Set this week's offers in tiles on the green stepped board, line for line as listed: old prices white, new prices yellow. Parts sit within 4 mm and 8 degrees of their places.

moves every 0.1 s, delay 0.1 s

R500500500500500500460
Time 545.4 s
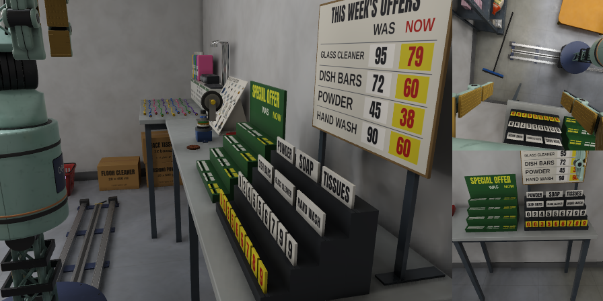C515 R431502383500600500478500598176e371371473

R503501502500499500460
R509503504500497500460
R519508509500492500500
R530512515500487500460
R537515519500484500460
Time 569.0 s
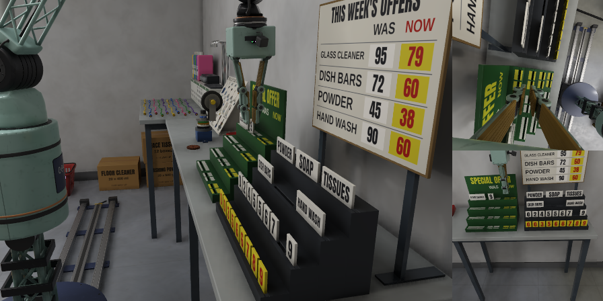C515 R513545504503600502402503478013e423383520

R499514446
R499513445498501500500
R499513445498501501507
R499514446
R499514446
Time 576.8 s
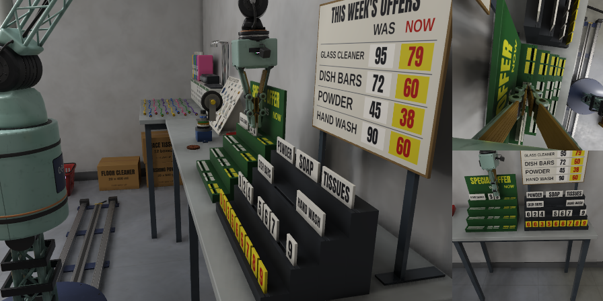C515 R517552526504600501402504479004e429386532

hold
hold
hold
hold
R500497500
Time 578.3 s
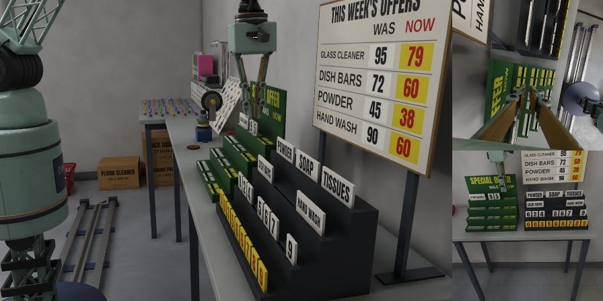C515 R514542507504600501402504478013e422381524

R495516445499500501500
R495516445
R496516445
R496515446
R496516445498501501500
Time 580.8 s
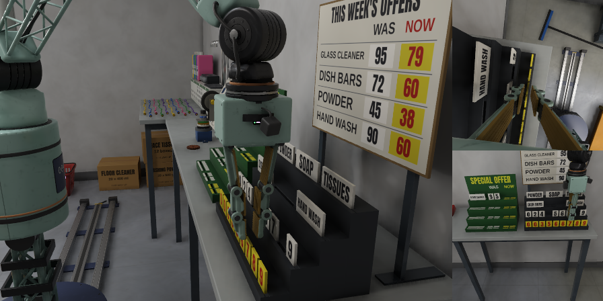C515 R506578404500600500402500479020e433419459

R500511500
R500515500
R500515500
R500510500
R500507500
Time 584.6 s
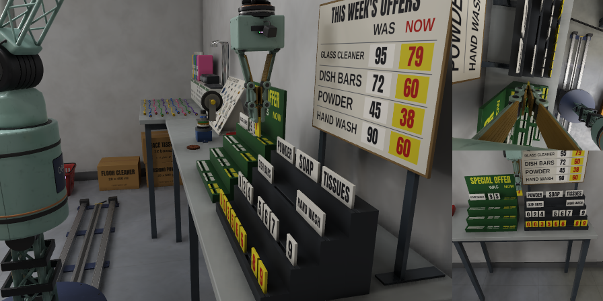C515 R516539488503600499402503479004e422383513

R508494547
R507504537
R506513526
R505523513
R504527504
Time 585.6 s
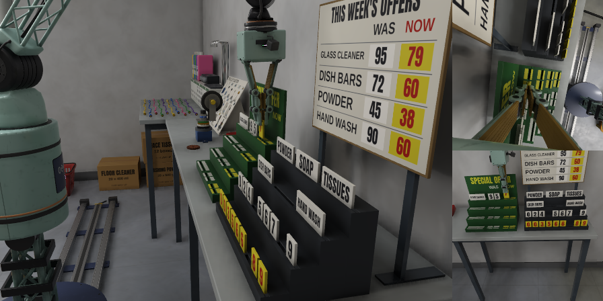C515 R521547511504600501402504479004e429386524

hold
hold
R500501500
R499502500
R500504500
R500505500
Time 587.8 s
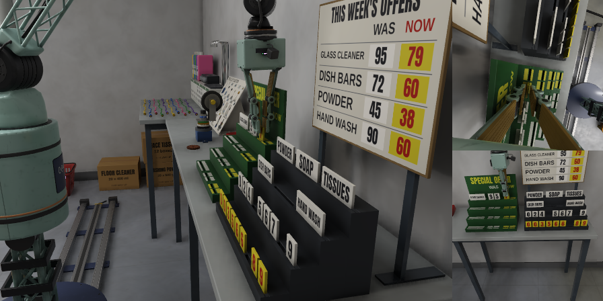C515 R521552511503600501402504479013e431389523

R499487500
R498477500
R497471498
R496475492
R495485483
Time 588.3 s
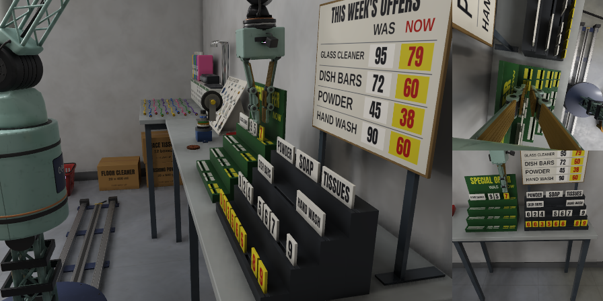C515 R520542510504600501402504479013e425383524

R496496469
R496505457
R496511449
R496514447
R496514447
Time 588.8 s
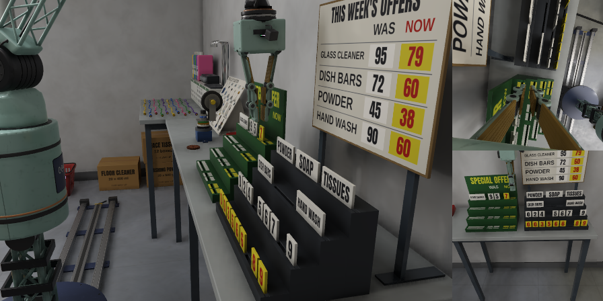C515 R518542490503600502402504479013e425386512

R496515447498500500500
R496515447498500501500
R496514448
R497515447
R496514447
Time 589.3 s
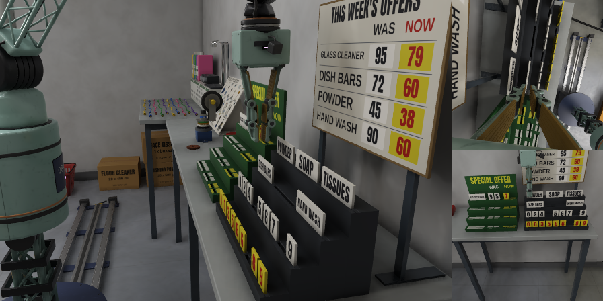C515 R516550463502600502402502479013e429393495

R497515447498501500500
R497515447
R497515447498500500500
R496514447498500500507
R496514447
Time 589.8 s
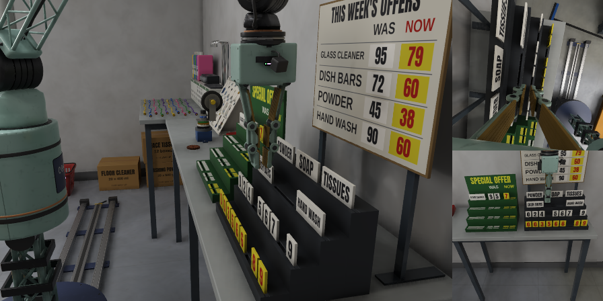C515 R514557438501600502402502479013e431401482

R497515447498500500500
R497515447
R497515447498500500500
R496515447
R497515448
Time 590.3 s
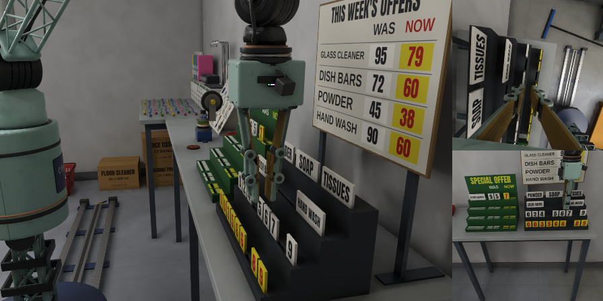C515 R512564410500600502402500479020e432414465

R497517452
R497518456
R498520466
R499520476
R501516488
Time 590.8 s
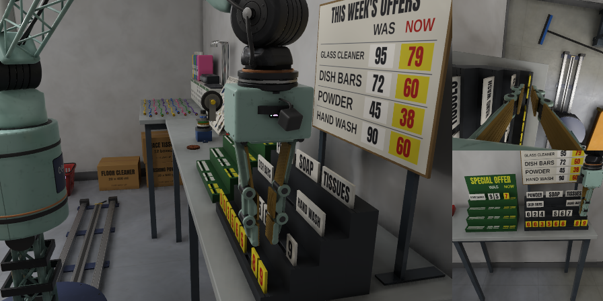C515 R510573386500600502402500479020e433428450

R501511495
R500505500498500500500
hold
hold
hold
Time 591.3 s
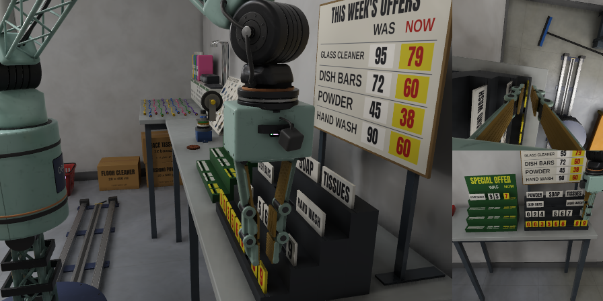C515 R510578383500600500402500479020e434432448

R501505500
R501510500
R501515500
R500515500
R500511500
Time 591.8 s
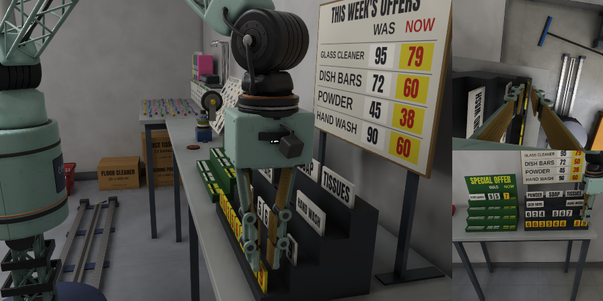C515 R511583383500600500402500479020e436435447

R500506500
R500502500
hold
hold
R500499500500500500480
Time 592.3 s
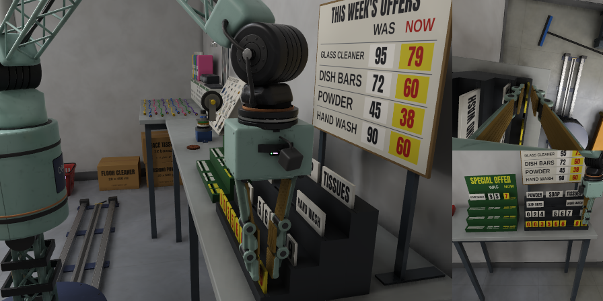C515 R511585383500600500402500479020e436435446

hold
R500500500
hold
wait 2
R500499500
R500494500
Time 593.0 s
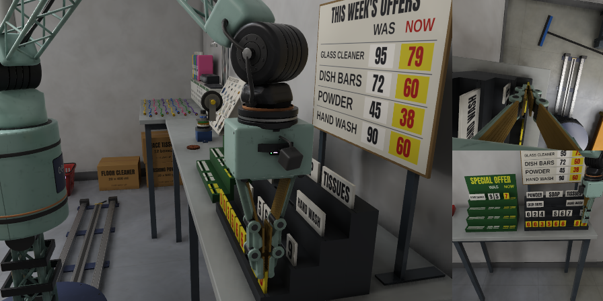C515 R511585383500600500402500479004e436435447

R500486500
R500474500
R500464501
R500462507
R502465515
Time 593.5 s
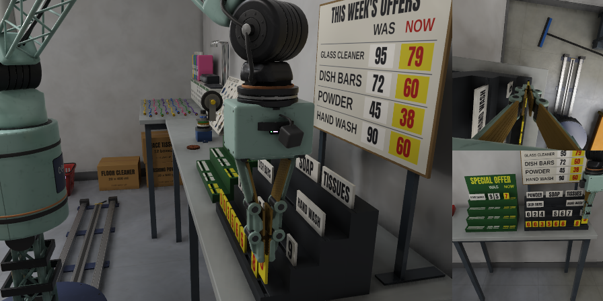C515 R511573383501600500402500479004e432427450

R503472530
R504475543
R505479551500500500500
R505482553
R505485553
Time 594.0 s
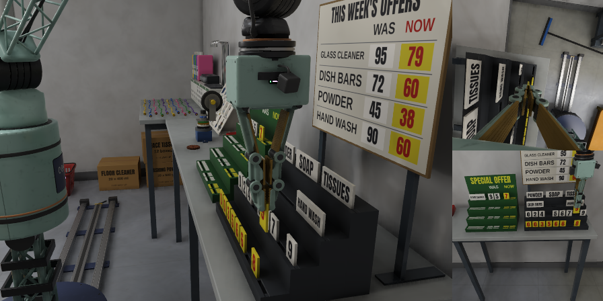C515 R512560400501600499402501479004e431414461

R505485553
R505485553
R504485554502500500500
R505485553
R505485553
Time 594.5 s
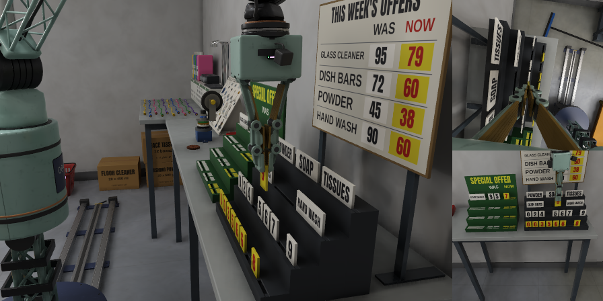C515 R515552428502600498402501479004e429401479

R505485553502500500500
R506485553
R505485553
R506485553502499500500
R505485553
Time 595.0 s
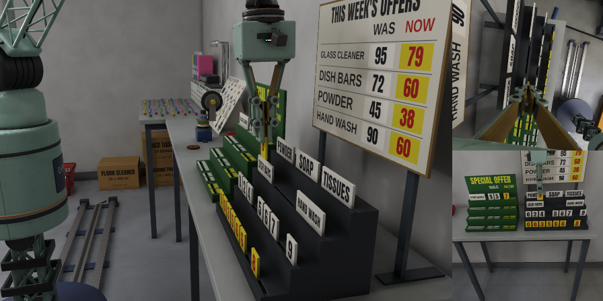C515 R517544456503600498402502479004e426391496

R505484553502500500500
R505486553
R506486553502500500500
R506489551
R506494547
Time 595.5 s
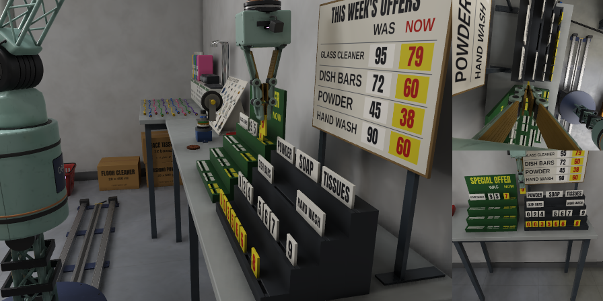C515 R519537483504600499402503479004e423384511

R506505537
R506516525
R506524512
R504526504
R503521500
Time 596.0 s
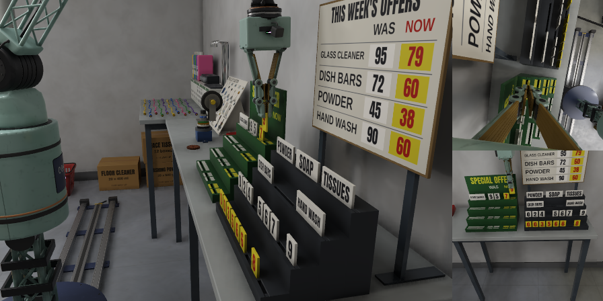C515 R522542501503600500402503479004e428387519

R502514500
R500505500
R500501500500500499500
hold
hold
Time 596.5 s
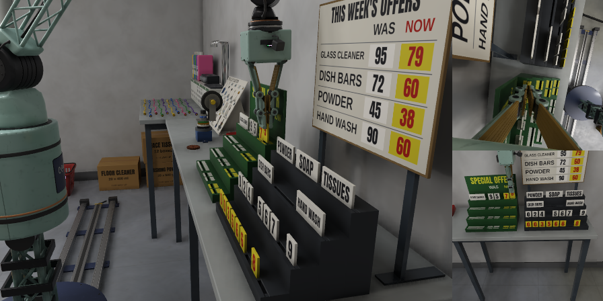C515 R523547501504600500402504479004e430388519

hold
R500501500
R500503500
R500505500
R501505500
R501505500
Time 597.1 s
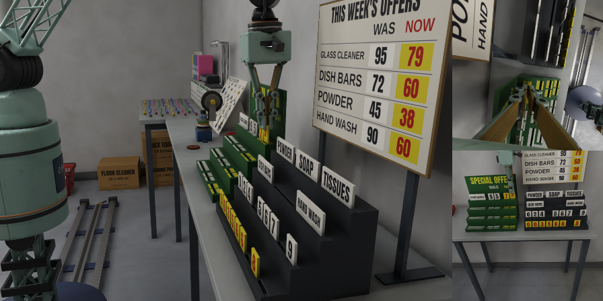C515 R523548501504600501402504479004e430389518

R500505500
R500506500
R500505500
R500505500
R501505500
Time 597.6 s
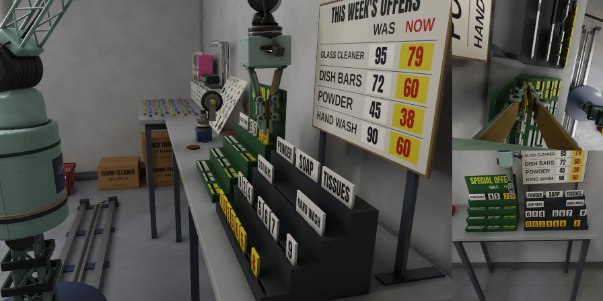C515 R523550501504600500402504479004e432390518

hold
hold
R500500500
hold
hold
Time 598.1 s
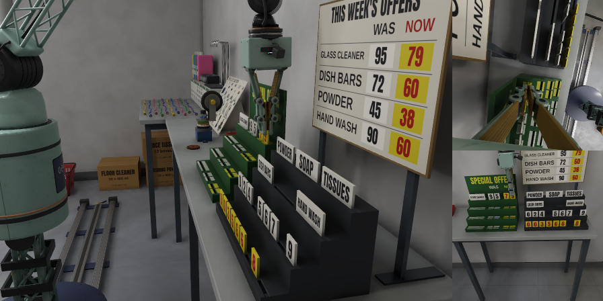C515 R523551501504600501402504479004e432390518

hold
R500500500500500500510
R500500500500500500507
hold
hold
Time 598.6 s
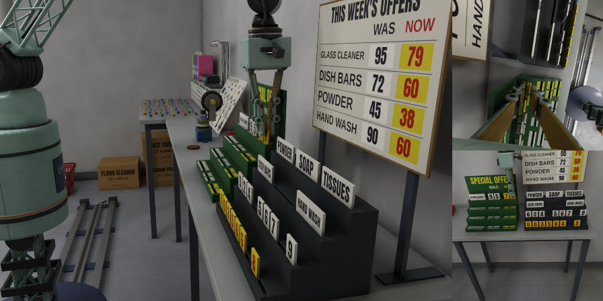C515 R523551501504600501402504479013e432390518

R500498500
R500493500
R499485500
R498475499
R496472496
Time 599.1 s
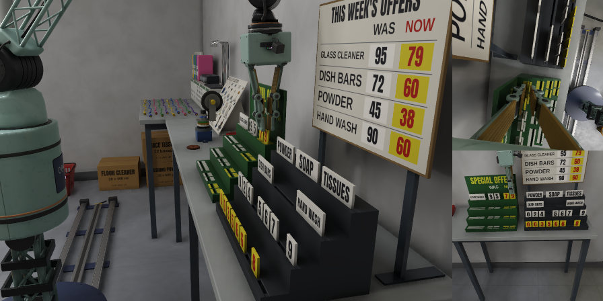C515 R523546501504600500402504479013e429387519

R495477489
R495489478500500501500
R496502465500500502500
R497511454500500503500
R497516448
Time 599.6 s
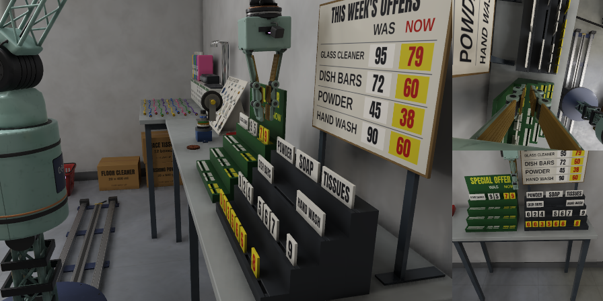C515 R521540490503600500402503479013e426386515

R498518448499500502507
R497518451
R498520459
R498521470
R499520482
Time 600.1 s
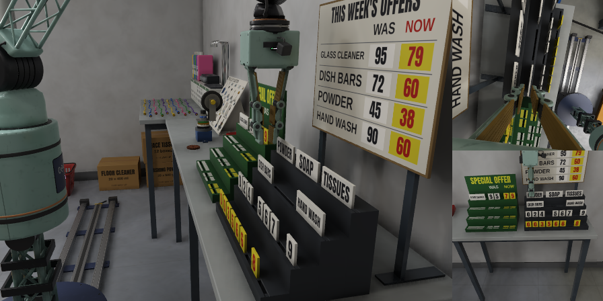C515 R519551464500600501402500479020e432395497

R500516492
R499510498
R500504500
hold
hold
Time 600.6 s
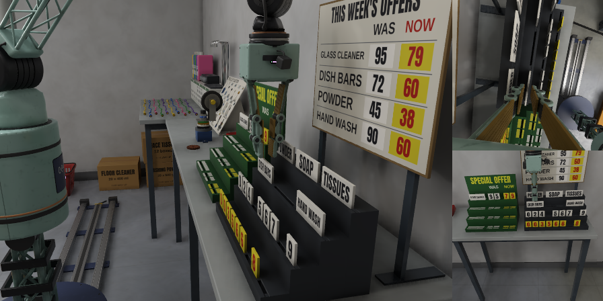C515 R519556461500600500402500479020e434398496

hold
R500505500
R500511500
R500515500
R500514501
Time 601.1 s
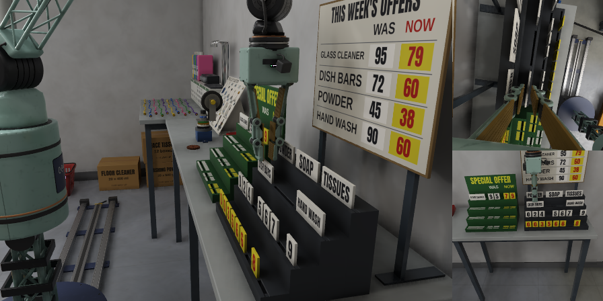C515 R519559461500600500402500479020e435398496

R500511500
R500507500
R499503500
hold
hold
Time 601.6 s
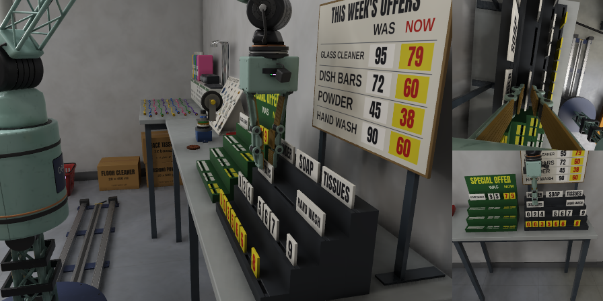C515 R519563461500600500402500479020e437401495

R500500500500500501480
hold
hold
hold
hold
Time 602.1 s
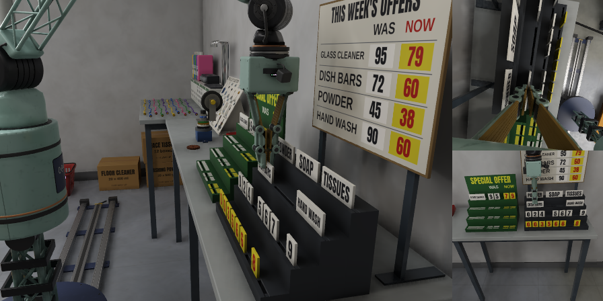C515 R519563461499600500402499479004e437401495

hold
R500499500
R500494500
R500486500
R500474500
R500466501
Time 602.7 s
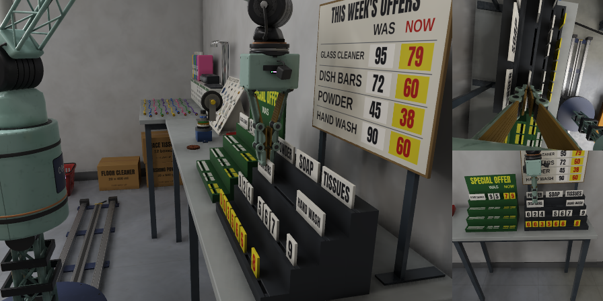C515 R519560461500600499402500479004e436400496

R499465506
R497469513
R495479528
R491487542
R490494551
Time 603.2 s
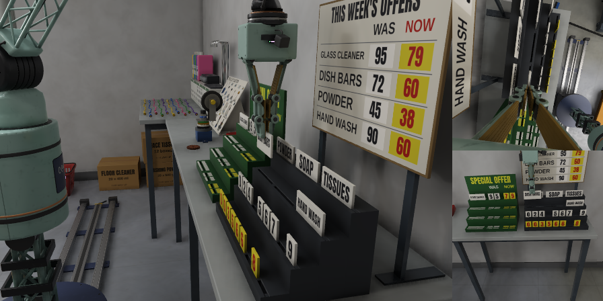C515 R518544467500600500402500479004e428391501

R489498553
R489499554
R488500554
R488500554
R488500554
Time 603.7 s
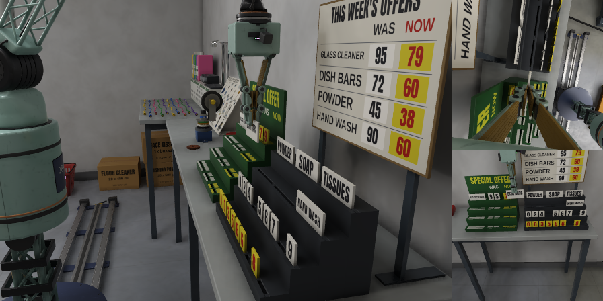C515 R511543498500600498402500479004e422382520

R489500554
R489500554
R488500554
R489501554
R489500555
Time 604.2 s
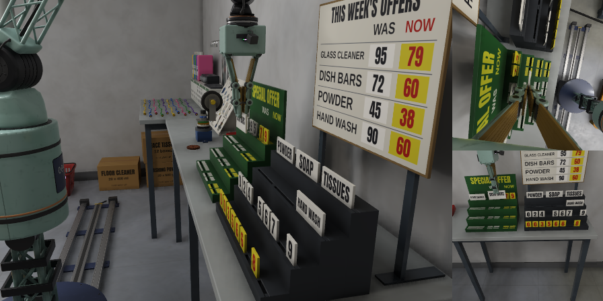C515 R506543523500600498402500479004e419379532

R489501554
R489503552
R490508549
R492516539
R495523527
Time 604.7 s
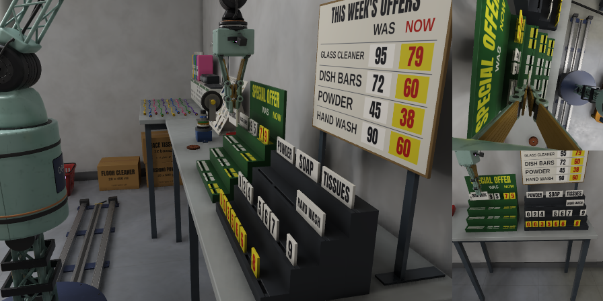C515 R500544550500600498402500479004e416377546

R498527513
R499527504
R499521499
R500514499501500499500
hold
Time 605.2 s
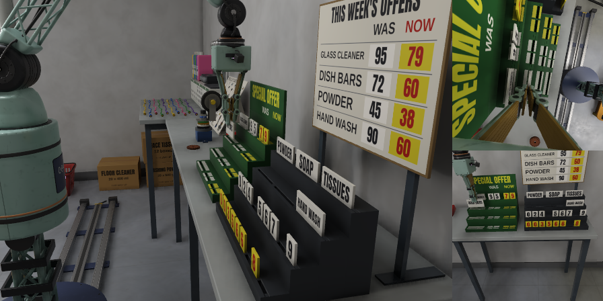C515 R498557558499600499402499479004e423382550

hold
R500500500
hold
hold
R500501500
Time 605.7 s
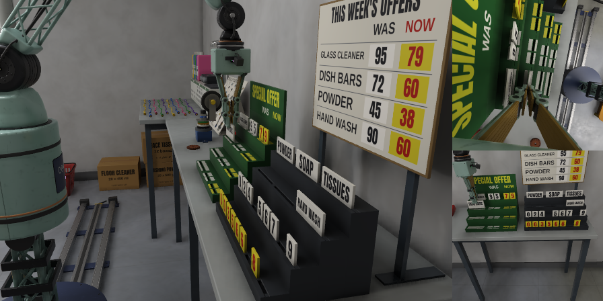C515 R499558558500600500402500479004e424382550

R500503500
R500504500
R500505500
R500505500
R500505500
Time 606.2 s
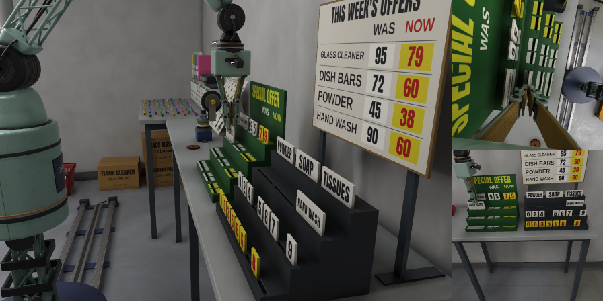C515 R498560558500600500402500479004e425383550

R500505500
R500505500
R500505500
R500504500
hold
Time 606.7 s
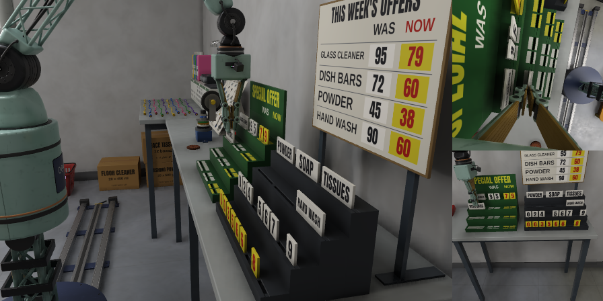C515 R499563558500600500402500479004e427385550

hold
R499501500500500500514
hold
hold
hold
